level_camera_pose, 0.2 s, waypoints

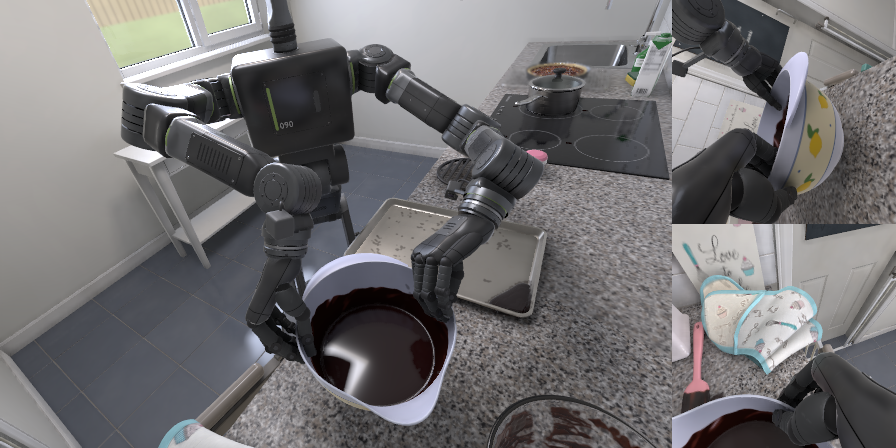R -98 410 257, 44 81 -39, -89 34 -31, 0, tips 14 41 124, 17 53 125, 4 54 125, -13 52 122, -28 51 109. L 98 409 309, -6 84 -53, 94 23 25, 0, tips 16 -39 124, 23 -52 124, 4 -53 125, -12 -56 121, -27 -61 108. Camera 543, -8 61 79, 99 13 0
R476602314544581461411534469000t500500500i500500500m500500500r500500500l500500500 L525602327494584447594523525000t500500500i500500500m500500500r500500500l500500500

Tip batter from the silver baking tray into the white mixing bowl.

R476601318544581461411534470000t505529485i502482492m501493497r501494497 L525600331494584447594523526000t502471486i497514493m501508495r500504498
